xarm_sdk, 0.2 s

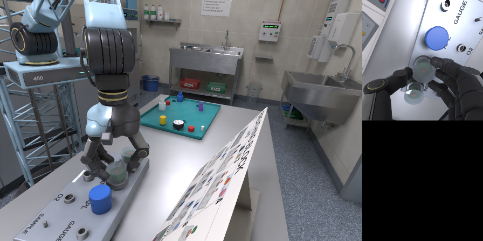R 812 -115 103, -4 0 -100, -72 -69 3, 48, tips 0 -34 176, 30 25 176, 0 38 179, -30 25 176. Base. Camera 1180 -348 439, -55 72 -43, 77 63 6
arm.set_servo_cartesian([811.6, -115.2, 103.2, 178.6, 1.4, -46.3])
arm.set_gripper_position(270)
arm.move_thumb(0.0, -33.7, 175.6)
arm.move_index(30.3, 24.7, 176.3)
arm.move_middle(0.0, 38.0, 178.6)
arm.move_ring(-30.3, 25.3, 176.4)
base.move(0.0, 0.0, 0.0)

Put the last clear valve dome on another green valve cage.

arm.set_servo_cartesian([812.5, -115.6, 102.1, 178.1, 1.1, -69.0])
arm.set_gripper_position(189)
arm.move_thumb(0.0, -28.7, 175.1)
arm.move_index(30.3, 22.9, 175.9)
arm.move_middle(0.0, 30.0, 177.6)
arm.move_ring(-30.3, 25.2, 176.4)
base.move(0.1, 0.0, 0.0)
